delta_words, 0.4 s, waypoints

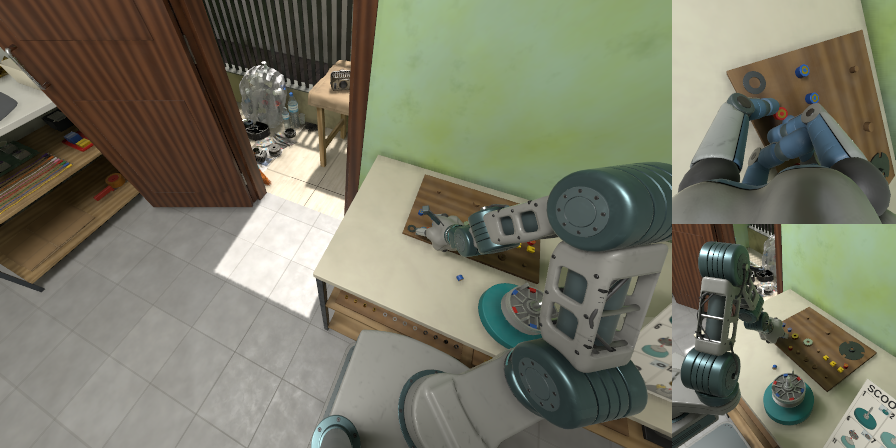R 315 711 458, -1 79 61, 100 0 1, 13, tips 0 -22 159, -15 0 130, 0 10 157, 23 0 97. Base. Camera 1542, 0 83 56, 100 0 0

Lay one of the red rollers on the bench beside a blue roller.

R up 13 near 5 tipnear 3 close 13t500506498i498500498m500494495r501500502 B500500500
